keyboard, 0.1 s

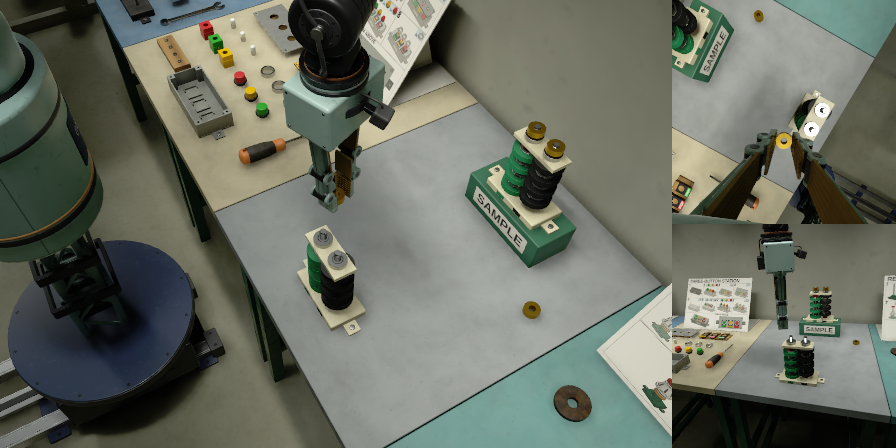R 3 769 633, 1 100 1, -64 2 -77, 29. Camera 970, 0 81 59, 100 0 0

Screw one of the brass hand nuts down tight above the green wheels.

> a5 s14 q1 x9
